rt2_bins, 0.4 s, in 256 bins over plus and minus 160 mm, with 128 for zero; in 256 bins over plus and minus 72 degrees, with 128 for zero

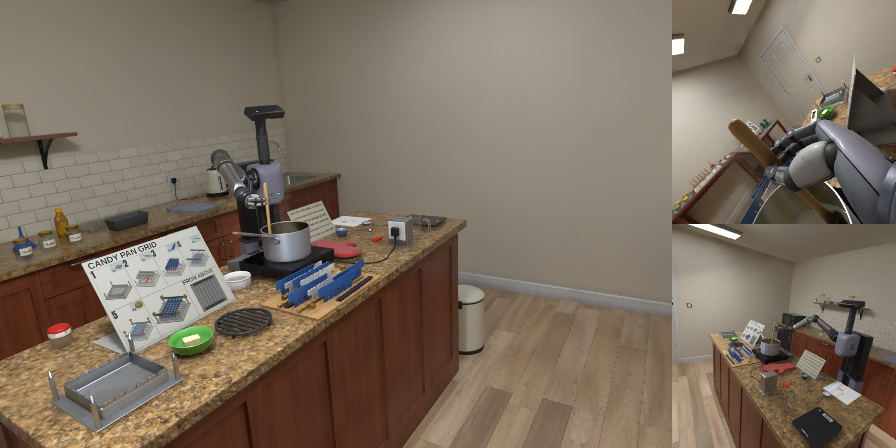R 698 -340 295, 86 51 -5, 50 -86 -4, 10, tips 12 23 105, 21 45 105, 4 47 105, -9 37 46. Base. Camera 2352 -1130 657, -80 54 -26, 58 81 -8

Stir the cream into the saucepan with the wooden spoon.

0 189 160 127 128 128 128 255 128 128 128 129 131 130 128 128 128 128 128 128 128 128 128
